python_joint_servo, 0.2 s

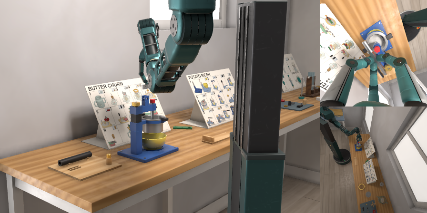R joints 75 49 92 -18 -104 -162, 188 -525 295, 0 0 -100, 23 97 0, 3, tips 0 -7 151, 14 8 151, -6 3 151. Torso joints 768. Base. Camera 215 1206 567, -4 -98 -21, -100 4 0
arm.servo_j([1.306, 0.857, 1.604, -0.319, -1.816, -2.822])
arm.gripper.move(0.003)
arm.move_thumb(0.000, -0.007, 0.151)
arm.move_index(0.014, 0.008, 0.151)
arm.move_middle(-0.006, 0.003, 0.151)
torso.move(0.768)
base.move(0.000, 0.000, 0.000)

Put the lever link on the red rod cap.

arm.servo_j([1.361, 0.861, 1.549, -0.283, -1.747, -2.842])
arm.gripper.move(0.000)
arm.move_thumb(0.000, 0.007, 0.143)
arm.move_index(-0.004, -0.002, 0.140)
arm.move_middle(0.012, -0.007, 0.139)
